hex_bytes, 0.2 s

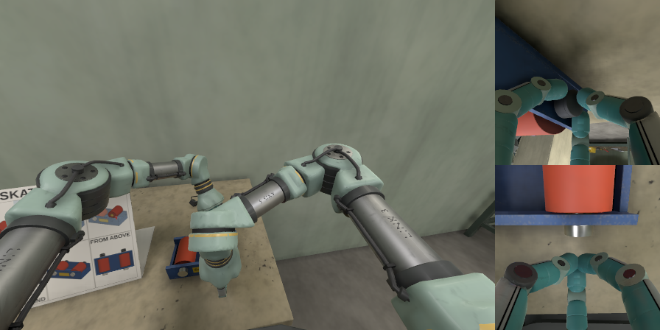R -63 468 235, -2 98 17, 93 9 -36, 0, tips 0 -7 147, 6 4 147, -7 3 147. L -87 473 395, 37 87 -34, 2 36 93, 17, tips 0 8 146, 19 -8 146, -20 -7 146. Base. Camera 514, 0 48 88, 100 0 0

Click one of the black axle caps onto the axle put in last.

800800800800800800FFF80080080080080080080080080080780874D7F27FF804D3E80083C80382A7E18057DB7E8804800800800
